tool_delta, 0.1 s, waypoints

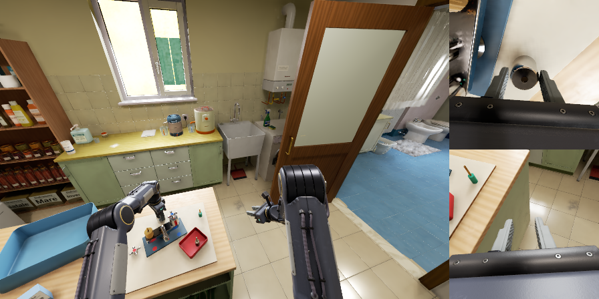R 144 682 521, -51 64 57, 75 0 67, 34. L -375 772 554, 0 100 0, -78 0 62, 49. Base. Camera 822, 0 51 86, 100 0 0

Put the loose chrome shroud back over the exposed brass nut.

R500500500500500501500 L499500500500500500458 B500500500
